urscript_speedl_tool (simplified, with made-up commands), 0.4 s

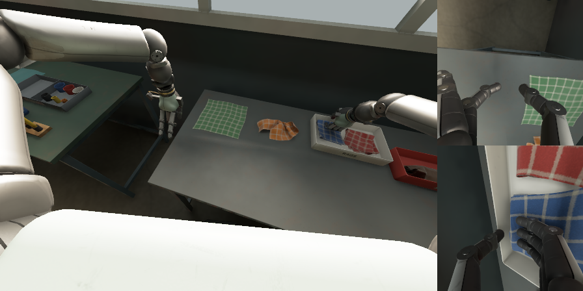R 604 572 538, 19 81 56, -25 59 -77, 21, tips 0 -20 144, 23 19 147, 0 19 146, -23 19 147. L -191 487 466, 0 100 1, 30 -1 95, 30, tips 0 25 145, 23 -99 132, 0 -23 146, -23 -103 129. Base. Head 5 56. Camera 1442, 0 83 56, 100 0 0

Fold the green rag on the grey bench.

right: speedl(in_tool([0.001, -0.032, -0.009, 0.08, 0.01, 0.00]), a=5)
right: rq_move(209)
right: set_thumb([0.000, 0.000, 0.000])
right: set_index([0.000, 0.000, 0.000])
right: set_middle([0.000, 0.000, 0.000])
right: set_ring([0.000, 0.000, 0.000])
left: speedl(in_tool([0.000, 0.000, 0.000, 0.00, 0.00, 0.00]), a=5)
left: rq_move(193)
left: set_thumb([0.000, 0.000, 0.000])
left: set_index([0.000, 0.000, 0.000])
left: set_middle([0.000, 0.000, 0.000])
left: set_ring([0.000, 0.000, 0.000])
set_base([0.000, 0.000, 0.000])
set_head([0.00, 0.00])
